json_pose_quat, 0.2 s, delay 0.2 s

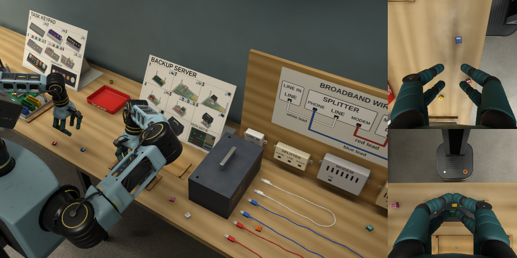R 423 -29 892, -38 0 -92, 0 100 -1, 0, tips 19 -6 130, 19 7 131, -19 12 131, -19 -13 131. L 449 303 886, 0 0 -100, -100 0 0, 29, tips 19 22 131, 19 -23 131, -19 -22 131, -19 22 131. Base. Camera -162 -695 1872, 61 40 -69, 54 -84 0
{"right": {"position": [0.423, -0.029, 0.892], "rotation": [0.195, -0.002, -0.981, 0.002], "gripper": 0.000, "thumb": [0.019, -0.006, 0.130], "index": [0.019, 0.007, 0.131], "middle": [-0.019, 0.012, 0.131], "ring": [-0.019, -0.013, 0.131]}, "left": {"position": [0.449, 0.303, 0.886], "rotation": [0.002, -0.705, 0.709, 0.000], "gripper": 0.029, "thumb": [0.019, 0.022, 0.131], "index": [0.019, -0.023, 0.131], "middle": [-0.019, -0.022, 0.131], "ring": [-0.019, 0.022, 0.131]}, "base": [0.000, 0.000, 0.000]}

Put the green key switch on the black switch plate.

{"right": {"position": [0.435, 0.001, 0.858], "rotation": [0.191, -0.003, -0.982, -0.001], "thumb": [0.019, -0.003, 0.129], "index": [0.019, 0.004, 0.129], "middle": [-0.019, 0.008, 0.129], "ring": [-0.019, -0.008, 0.129]}, "left": {"thumb": [0.018, 0.023, 0.132], "index": [0.019, -0.022, 0.131], "middle": [-0.019, -0.023, 0.131]}}
